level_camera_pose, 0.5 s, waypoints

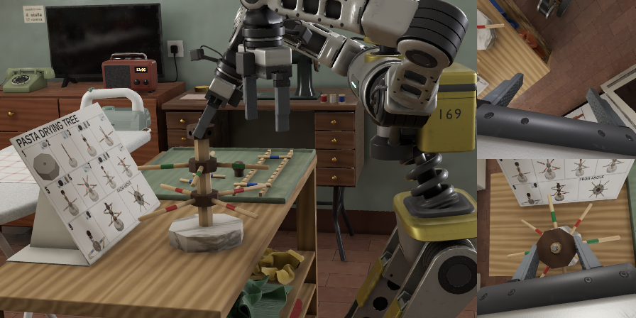R -93 340 1658, -50 87 4, 8 0 100, 57. L 36 256 1312, 0 100 0, 40 0 -92, 110. Base. Camera 1391, -1 24 97, 100 4 0
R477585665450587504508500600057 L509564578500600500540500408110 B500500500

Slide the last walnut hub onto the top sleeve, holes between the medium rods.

R477585665450587504508500600072
